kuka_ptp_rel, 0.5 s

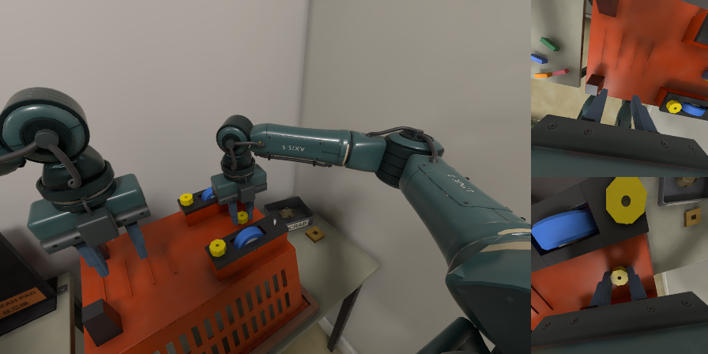R joints 82 39 -82 94 -95 93 -128, 494 -180 270, 0 0 -100, 2 -100 0, 27. L joints 97 24 -83 105 -82 98 -91, 401 46 367, 0 0 -100, 13 -99 0, 42. Torso joints 418. Base. Camera 108 -41 664, 73 -38 -57, -46 -89 0

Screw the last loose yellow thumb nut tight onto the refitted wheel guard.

R: PTP_REL {A1 6.86, A2 1.96, A3 4.23, A4 2.63, A5 6.92, A6 8.30, A7 -17.76}
R: GRIP(24.1)
L: PTP_REL {A1 0.03, A2 -0.09, A3 0.00, A4 -0.05, A5 0.02, A6 0.03, A7 0.04}
